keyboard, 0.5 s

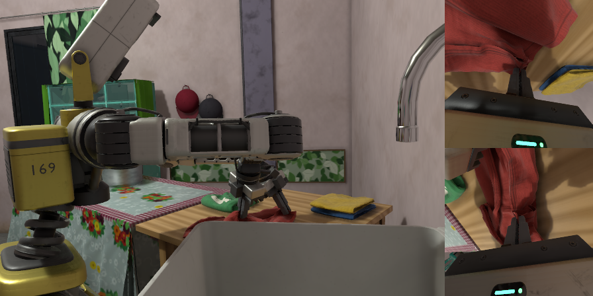R 46 328 1052, -13 92 36, 53 37 -76, 4. L 193 357 1153, 45 89 -8, 65 -26 71, 3. Base. Camera 400, -1 12 99, 100 5 0

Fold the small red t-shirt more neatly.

R> a14 f18 w17 i2 j2 z2 L> a7 f10 w13 i1 e1 j2 x3
